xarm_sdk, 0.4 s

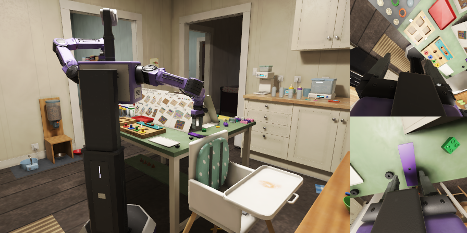R 298 -512 78, 0 1 -100, 80 -60 0, 56. L 474 252 461, 0 0 -100, 0 -100 0, 94. Base. Camera -1243 -643 504, 96 18 -22, 19 -98 0
right.set_servo_cartesian([297.8, -512.5, 77.9, -179.9, -0.4, 52.9])
right.set_gripper_position(503)
left.set_servo_cartesian([474.2, 251.7, 460.9, 180.0, -0.1, 0.0])
left.set_gripper_position(850)
base.move(0.0, 0.0, 0.0)

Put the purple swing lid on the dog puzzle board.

right.set_servo_cartesian([296.5, -517.5, 72.4, -180.1, 0.0, 52.8])
left.set_servo_cartesian([474.7, 252.3, 460.6, 180.0, -0.1, 0.0])
base.move(0.1, 0.0, 0.0)
